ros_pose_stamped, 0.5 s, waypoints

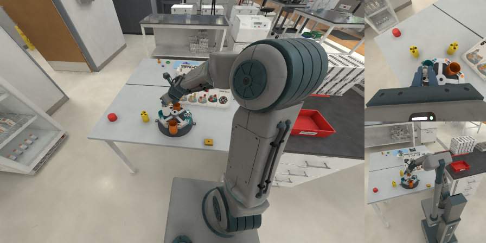R 524 315 230, 36 54 -76, 83 -56 -1, 13. Base. Head 6 50. Camera 1 158 690, 64 7 -77, 11 -99 0
pose: {position: {x: 0.5239, y: 0.3150, z: 0.2296}, orientation: {x: -0.831, y: -0.437, z: -0.302, w: 0.164}}
gripper: {position: 0.0128}
base: {forward: 0.0000, left: 0.0000, turn_left: 0.000}
head: {pan: 0.105, tilt: 0.871}

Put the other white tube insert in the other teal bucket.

pose: {position: {x: 0.5201, y: 0.3208, z: 0.2123}, orientation: {x: -0.826, y: -0.448, z: -0.300, w: 0.166}}
gripper: {position: 0.0000}
